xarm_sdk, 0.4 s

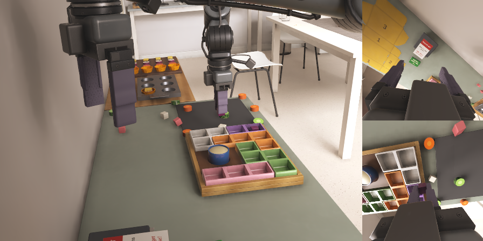R 0 -238 98, 0 0 -100, -24 -97 0, 21. L 394 187 337, 5 4 -100, 22 -98 -3, 94. Base. Camera 462 658 517, -32 -86 -41, -93 37 -7
right.set_servo_cartesian([0.2, -238.4, 98.2, -179.9, 0.3, -13.6])
right.set_gripper_position(186)
left.set_servo_cartesian([393.8, 186.7, 336.8, -178.2, -3.2, 12.4])
left.set_gripper_position(850)
base.move(0.0, 0.0, 0.0)

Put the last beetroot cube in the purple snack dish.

right.set_servo_cartesian([-26.9, -195.9, 79.3, -180.0, 0.3, -15.5])
right.set_gripper_position(175)
left.set_servo_cartesian([393.7, 186.6, 336.9, -178.2, -3.2, 12.4])
base.move(-0.2, -0.1, 0.0)
